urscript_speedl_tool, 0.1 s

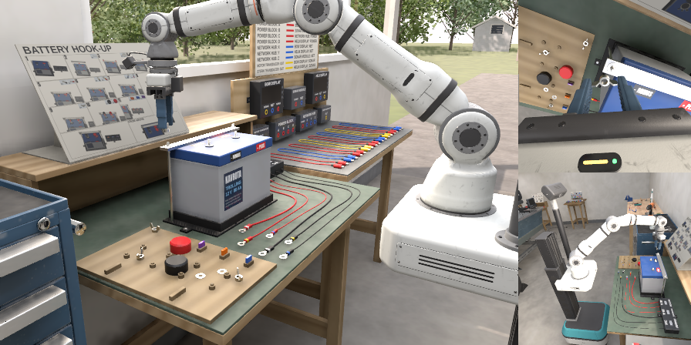R -232 208 1091, 0 100 0, 12 1 99, 37. Base. Camera 487, 0 30 96, 100 -1 0

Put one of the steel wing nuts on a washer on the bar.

speedl(in_tool([0.008, 0.039, 0.063, 0.01, 0.00, -0.04]), a=5)
rq_move(183)
set_base([0.000, 0.000, 0.00])
